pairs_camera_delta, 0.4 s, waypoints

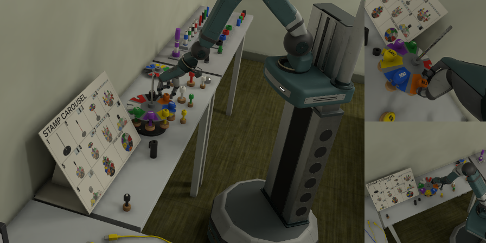R -64 -107 1859, -12 83 55, -99 -6 -13, 12, tips 15 29 124, 16 67 125, 7 45 63. Base. Camera 1071, 9 -83 -55

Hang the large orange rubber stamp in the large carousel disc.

position x=+19 y=+19 z=-26 rotation rx=+0.1 ry=-3.0 rz=-2.0 grip=-12 thumb thumb_x=+0 thumb_y=+10 thumb_z=-2 index index_x=+1 index_y=-9 index_z=-3 middle middle_x=+0 middle_y=+0 middle_z=+0 | base forward=+0 left=+0 turn_left=+0.0
